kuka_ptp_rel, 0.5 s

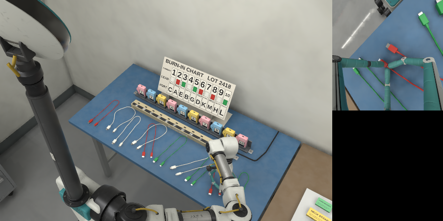R joints 72 49 -82 96 84 -101 28, 518 -316 774, -32 -12 -94, 88 32 -34, 10, tips 0 -17 167, 7 4 168, -8 4 168. Torso joints 317. Base. Camera -230 -603 2300, 51 41 -75, 58 -81 -4

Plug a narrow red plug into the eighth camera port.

PTP_REL {A1 2.69, A2 -0.56, A3 1.83, A4 -0.20, A5 2.16, A6 -3.69, A7 0.39}
GRIP(3.9)
SET_thumb({thumb_x 0.0, thumb_y 8.5, thumb_z 0.0})
